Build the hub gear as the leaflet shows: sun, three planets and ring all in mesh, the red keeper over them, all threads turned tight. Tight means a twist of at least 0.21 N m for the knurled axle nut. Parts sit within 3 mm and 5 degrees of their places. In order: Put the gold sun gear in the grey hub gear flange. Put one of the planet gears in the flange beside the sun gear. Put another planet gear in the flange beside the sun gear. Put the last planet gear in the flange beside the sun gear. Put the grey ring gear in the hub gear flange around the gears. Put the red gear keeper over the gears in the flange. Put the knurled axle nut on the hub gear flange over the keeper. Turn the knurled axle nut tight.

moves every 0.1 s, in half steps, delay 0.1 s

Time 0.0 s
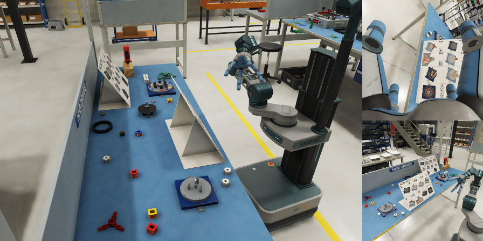C532 R580639581489542410401485505160t500407658i593500658m500593658r407500658e590663676

hold
R500496500
R500486500e500486500
R500472500e500472500
R500460500e500460500
R500452500e502452499
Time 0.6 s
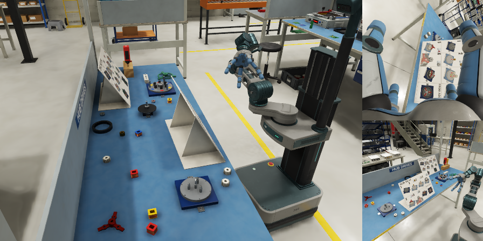C532 R580635582489542410401485505160t500407658i593500658m500593658r407500658e590660676

R500448500e502448499
R500450500e502450499
R500454500e500454500
R502458499e498460501
R500458500e500458500
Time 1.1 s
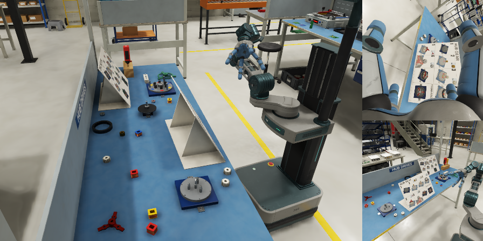C532 R580622582490542410401485505160t500407658i593500658m500593658r407500658e590647676

R500462500e500462500
R500466500e500466500
R500468500e503468500
R500466500e503468500
R499458498e498460501
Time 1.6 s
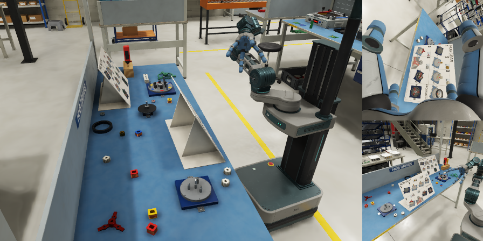C532 R580612582489542410401485505160t500407658i593500658m500593658r407500658e590637676

R500456500e498456501
R500462500e498460501
R500472500e497472502
hold
hold
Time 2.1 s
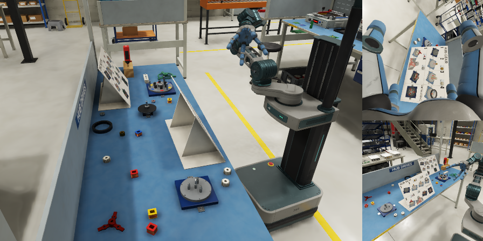C532 R580603582489542410401485505160t500407658i593500658m500593658r407500658e590628676

hold
hold
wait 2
R500496500
R499494498500504500500
R498492497500506500500
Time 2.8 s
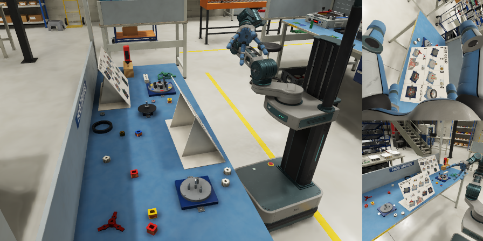C532 R580603582490542410401485505160t500407658i593500658m500593658r407500658e590627676

R495488496500508500500e522488497
R492484496500512500500
R493482493500514500500
R493478493500516500500e538476498
R490476490498518501500e551476493
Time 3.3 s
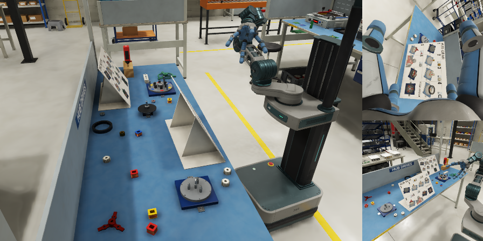C532 R578600580482543411402485513160t500407658i593500658m500593658r407500658e595623676

R488476484501520502500e552472487
R487474485500522500500e554468486
R486472483500524500500e559470480
R482474478500526500500e562470473
R480476475500526500500e562468466
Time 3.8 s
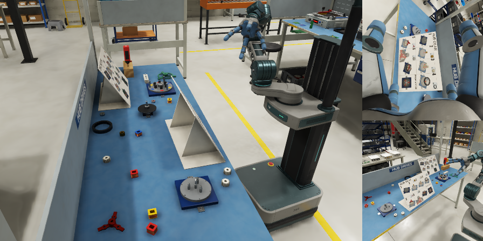C532 R575593577465543417406485532160t500407658i593500658m500593658r407500658e610615672

R476474473500526497500e561464459
R473476473500528497500e563464450
R470480468500528497500e560462443
R466486470499530496500e560466435
R459486470500530493500e549462431
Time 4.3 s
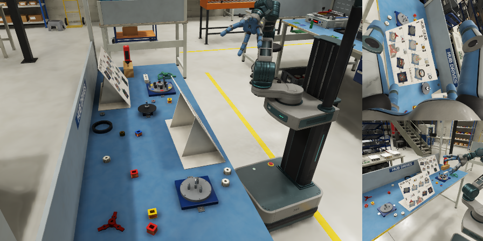C532 R567587570446546429417486555160t500407658i593500658m500593658r407500658e627604660

R456492470500530493500e547466425
R450498474500530493500e541470419
R447498477500530493500e535466418
R443504479499528491500e526464420
R441506486499528491500e518470418
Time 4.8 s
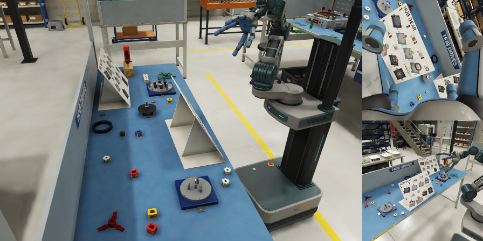C532 R555585563432550447435491575160t500407658i593500658m500593658r407500658e639594639

R440510491497528490500e511472419
R442514495496528491500e506474422
R442516502495528489500e501478426
R443518506495526489500e493480429
R444520511495524489500e490480434
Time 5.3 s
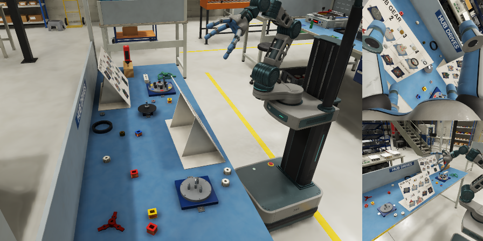C532 R541588561426556462453498588160t500407658i593500658m500593658r407500658e641586617

R447520516496522491500e487482440
R452520519496522491500e484486447
R460520519494520492500e485488454
R463520521494518492500e485490462
R469518522494516492500e484492467
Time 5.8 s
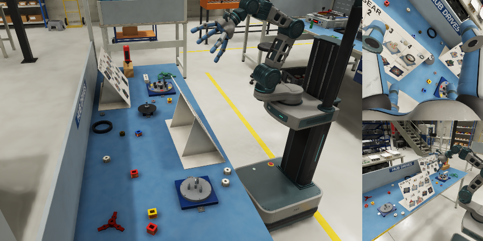C532 R526594565426563477475507597160t500407658i593500658m500593658r407500658e637582602

R472516520495514493500e485494472
R478514518497512495500e488494477
R483512514498510497500e492496481
R488508511498506497500e493496487
R491506509498504497500e494498492
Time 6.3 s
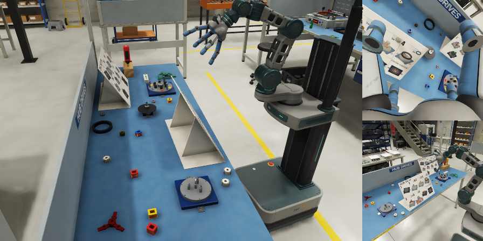C532 R519598571427566483488512599160t500407658i593500658m500593658r407500658e633580595

hold
hold
hold
B501500502
B505500509
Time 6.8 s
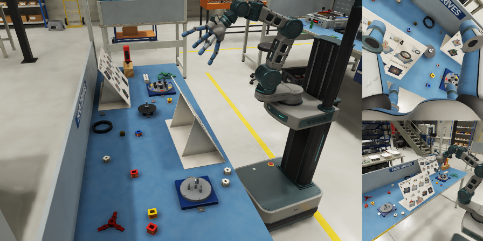C532 R518599572428567484490513599160t500407658i593500658m500593658r407500658e632579594

B511500520
R498502497 B518501532
B524501542
R499500496 B528501550
B533502558
